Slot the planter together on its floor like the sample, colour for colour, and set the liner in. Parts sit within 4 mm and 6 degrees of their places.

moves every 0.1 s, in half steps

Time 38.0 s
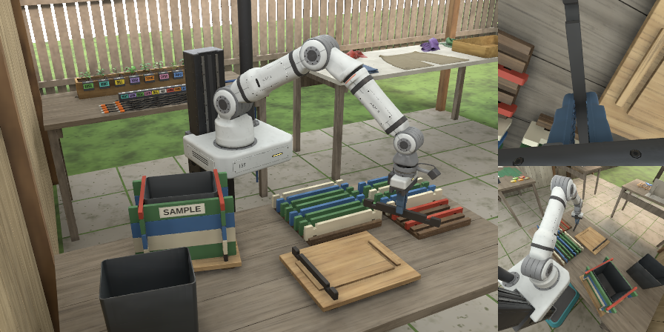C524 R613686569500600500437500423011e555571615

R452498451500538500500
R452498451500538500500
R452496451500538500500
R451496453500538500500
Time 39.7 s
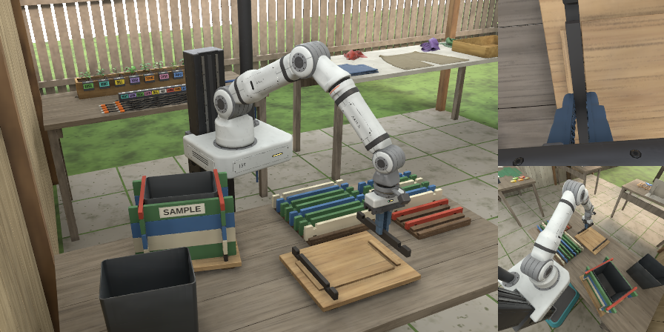C524 R595693550501600500408500462011e546573603

R500556500
R499550502
R499540502
R500526500500500500500
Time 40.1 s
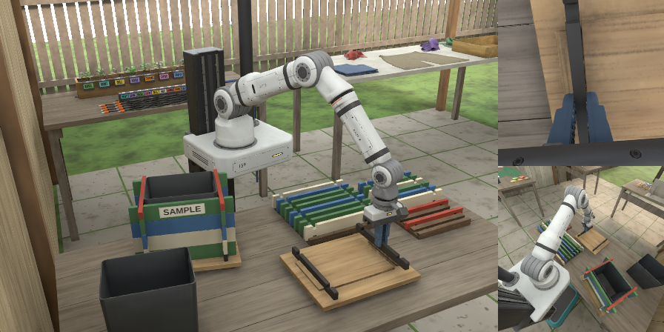C524 R595703550501600499408500462011e548580601

R500516500
hold
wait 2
R500500500
hold
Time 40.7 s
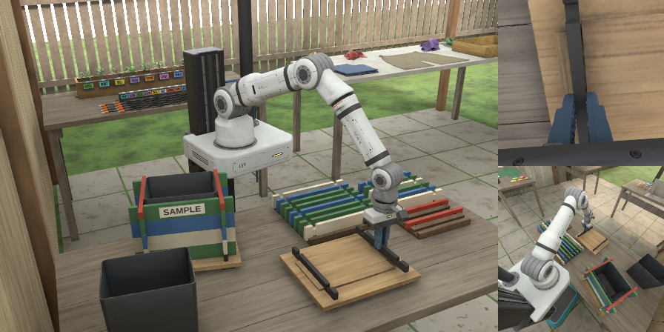C524 R595704550501600500408500462011e549582600

R500502500
R499502502
R499506502
R500510500
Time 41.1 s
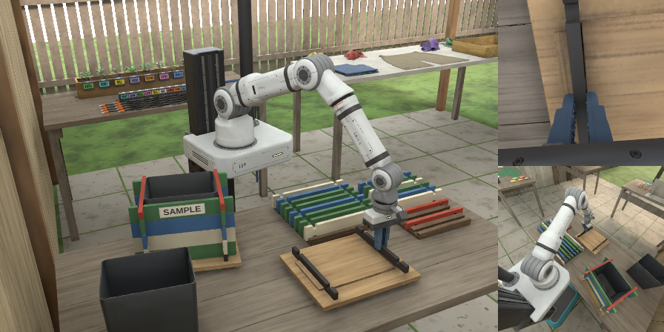C524 R595705550501600500408500462011e549582600

R500512500
R500512500
R500508500
R500506500
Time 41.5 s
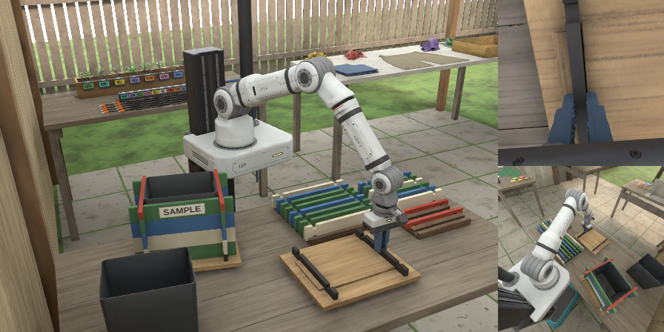C524 R595708550500600500408500462011e549584599

hold
hold
R500502500500500500513
hold
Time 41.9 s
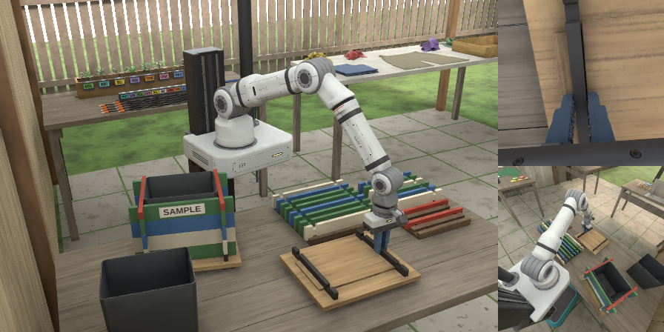C524 R595708550500600500408500462018e549584599

hold
hold
R500496500
R500486500
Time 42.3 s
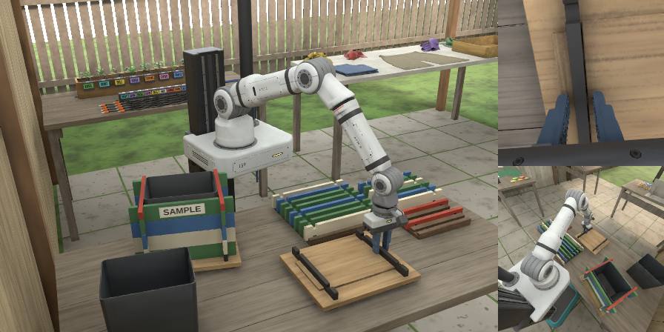C524 R595708550500600500408500462024e549585599

R499474502
R497454503500504500500
R495440509500508500500
R493438517500514500500
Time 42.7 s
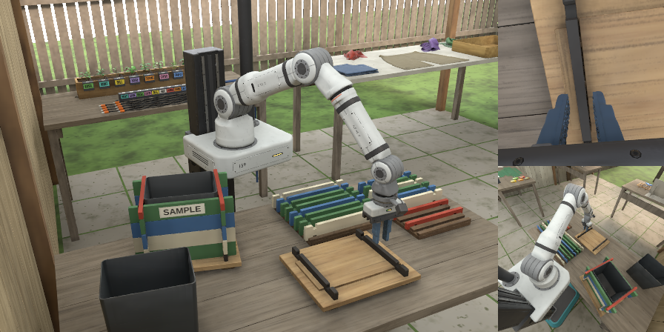C524 R595697551501600500406500465024e547578601

R488448526500522500500
R486462533500530500500
R482474541500536500500
R481482544500538500500
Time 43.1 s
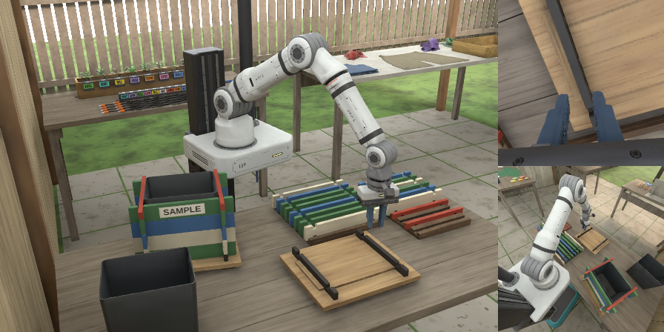C524 R592691558501600499401501484024e545568606

R481482544500538500500
R481482544502540501500
R481482543502540501500
R481482543500538500500
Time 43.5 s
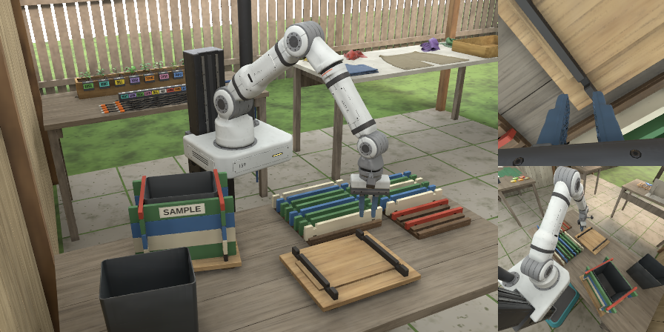C524 R588687567501600500401501514024e542560612

R481482544500538500500
R479482544500538500500
R479482544500538500500
R481482544500540500500
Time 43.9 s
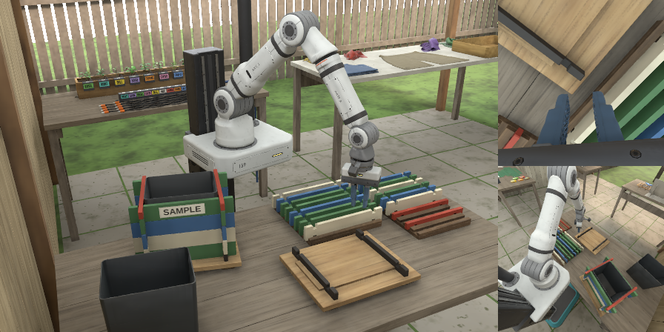C524 R583683576501600499409501541024e539553617

R481482544502540501500
R481482543502538501500
R481482543500538500500
R481484544500538500500
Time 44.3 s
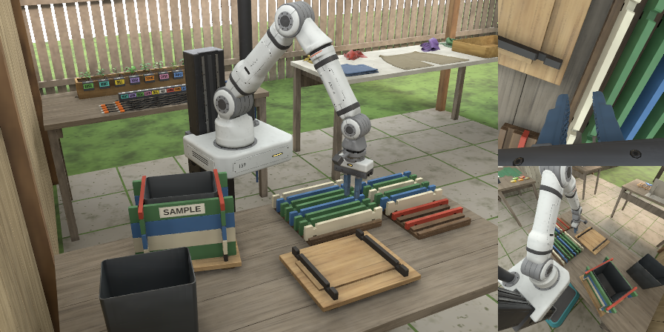C524 R579679587501600499427501568024e536547623

R481482544500538500500
R481482543500540500500
R481482543500538500500
R483484539502534501500
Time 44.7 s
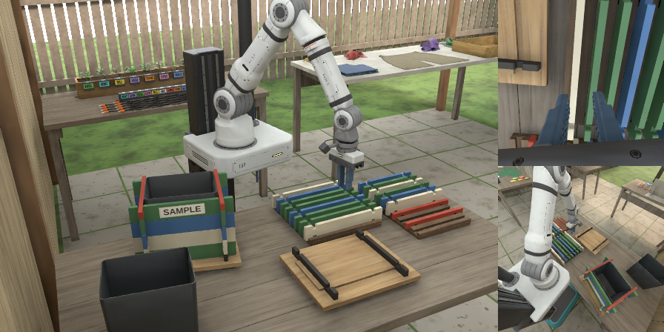C524 R575675596501600499449501586024e533541629

R486486533502530501500
R489492524500522500500
R494494515500512500500
R498496508500506500500
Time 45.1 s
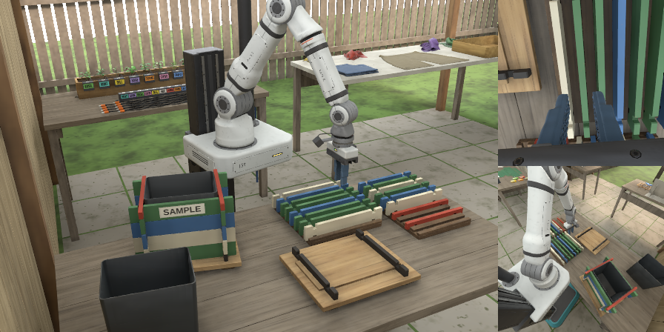C524 R573674600501600500461501592024e530539633

R499498502
hold
hold
R500510500
R500524500
